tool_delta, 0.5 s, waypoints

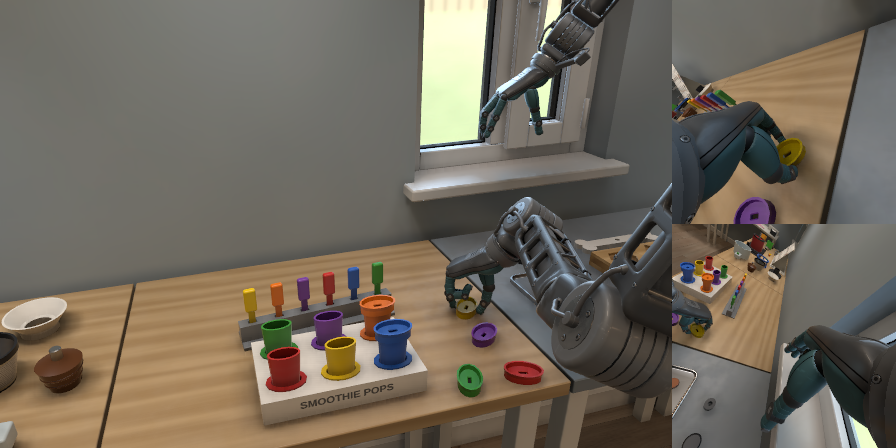R 387 275 1121, 0 100 0, -100 0 0, 96, tips 15 -12 123, 21 106 124, 4 106 125, -13 107 122. L 237 551 848, 0 100 -1, 88 -1 -47, 23, tips 15 -20 124, 15 -72 126, 6 -44 74, -10 -40 66. Base. Camera 568, -1 40 92, 100 4 0

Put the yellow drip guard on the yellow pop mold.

R500500500 L500500486499500500482t501487498i502514497m500500497r500500497 B500500500
